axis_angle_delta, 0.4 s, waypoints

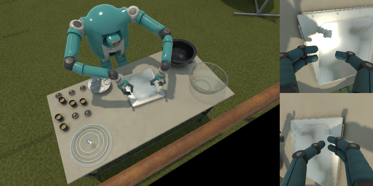R 555 -19 118, 27 41 -87, 7 -91 -41, 5, tips 0 -11 146, 12 10 147, -12 10 147. L 563 219 93, -4 -20 -98, -21 -96 20, 36, tips 0 28 130, 12 -25 130, -12 -25 130. Base. Camera 1191 -214 1185, -48 21 -85, 41 91 0

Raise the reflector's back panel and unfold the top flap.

right position: 0.0 0.2 -5.8; rotation: -0.81 0.00 0.58 0.9; gripper: 0.5; index: 0.0 0.0 0.0; middle: 0.0 0.0 0.0
left position: 0.1 0.2 -5.4; rotation: 0.04 -0.01 -1.00 0.5; gripper: 3.7; thumb: 0.0 0.0 0.0; index: 0.0 0.1 0.0; middle: 0.0 0.1 0.0
base: 0.0 0.0 0.0
